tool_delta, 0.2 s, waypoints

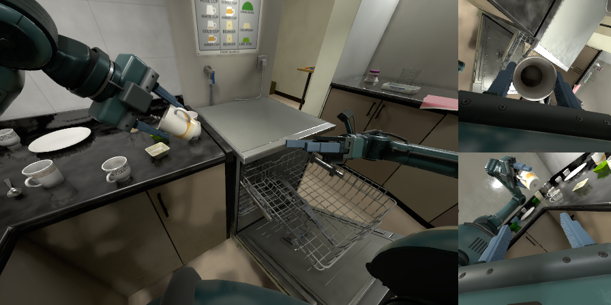R 176 216 318, -99 -8 -7, -10 48 87, 81. L -130 143 309, 42 73 54, 42 -68 59, 60. Base. Head -14 37. Camera 1223, 0 60 80, 100 0 0

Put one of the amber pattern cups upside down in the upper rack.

R521491535513501487500 L445519511488492490495 B500500500 E501500
